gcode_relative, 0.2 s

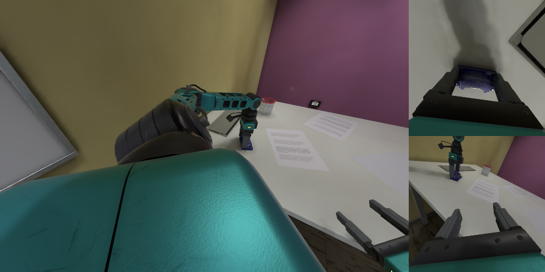R 483 148 114, 20 94 -26, 89 -6 45, 72. L 394 586 28, 0 0 -100, 30 95 0, 80. Camera 61 84 489, 19 77 -61, 97 -24 0

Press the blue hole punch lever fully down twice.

T2 G91 G1 X-4.2 Y2.2 Z33.7
